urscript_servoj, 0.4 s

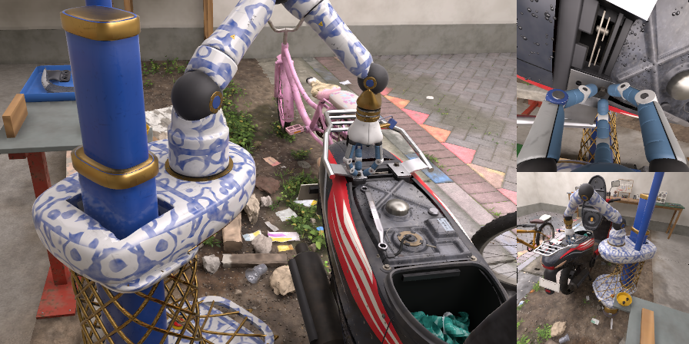R joints -7 47 -51 111 51 47 67, 428 -228 55, 0 0 -100, -76 -65 0, 19, tips 0 -18 146, 14 9 146, -15 9 146. Torso joints 479. Base. Camera -672 -775 705, 68 55 -49, 64 -76 3
servoj([-0.1231, 0.8286, -0.8838, 1.9418, 0.8920, 0.8229, 1.1693])
rq_move(222)
set_thumb([0.000, -0.018, 0.146])
set_index([0.014, 0.009, 0.146])
set_middle([-0.015, 0.009, 0.146])
set_torso([0.479])
set_base([0.000, 0.000, 0.0000])

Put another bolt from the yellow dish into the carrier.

servoj([-0.1292, 0.8169, -0.8882, 1.9439, 0.8784, 0.8270, 1.1615])
rq_move(215)
set_thumb([0.000, -0.019, 0.146])
set_index([0.016, 0.010, 0.146])
set_middle([-0.016, 0.010, 0.147])
set_base([0.000, 0.000, -0.0005])
